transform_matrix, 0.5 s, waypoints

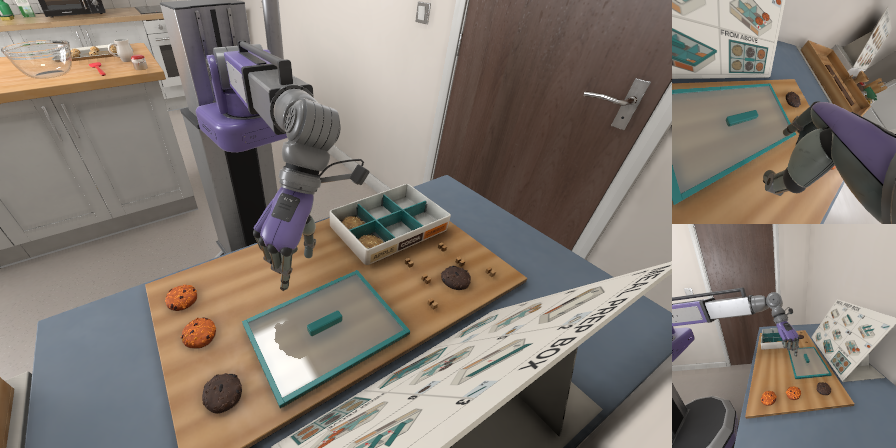R 730 -240 92, -5 8 -100, 43 -90 -9, 36, tips 15 10 122, 15 86 123, 6 36 87, -9 31 78, -18 32 70. Base. Camera 1093 -429 511, -62 47 -63, 60 80 0
matrix: 0.903 0.426 -0.051 0.730 0.429 -0.900 0.076 -0.240 -0.013 -0.091 -0.996 0.092; gripper: 0.036; thumb: 0.015 0.010 0.122; index: 0.015 0.086 0.123; middle: 0.006 0.036 0.087; ring: -0.009 0.031 0.078; little: -0.018 0.032 0.070
base: 0.000 0.000 0.000

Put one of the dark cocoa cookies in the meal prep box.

matrix: 0.964 0.267 -0.005 0.812 0.267 -0.963 0.025 -0.414 0.002 -0.025 -1.000 0.077; thumb: 0.015 0.009 0.122; index: 0.015 0.085 0.123; little: -0.018 0.033 0.071
